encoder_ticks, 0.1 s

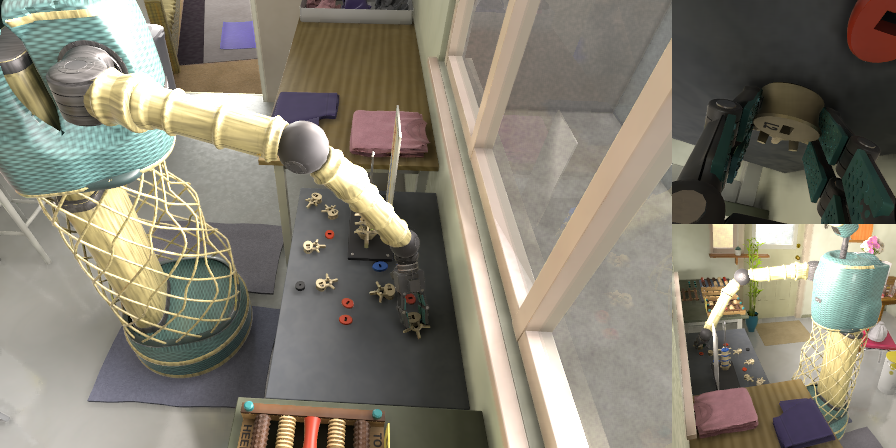R joints 86 26 21 60 87 52 -43, 829 -580 31, 2 -64 -76, 100 3 0, 46. Torso joints 814. Base. Camera 462 -1223 1171, 13 68 -72, 98 -19 0
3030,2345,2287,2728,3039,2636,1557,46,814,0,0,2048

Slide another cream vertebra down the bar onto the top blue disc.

3072,2354,2278,2777,3029,2648,1572,41,814,0,0,2048
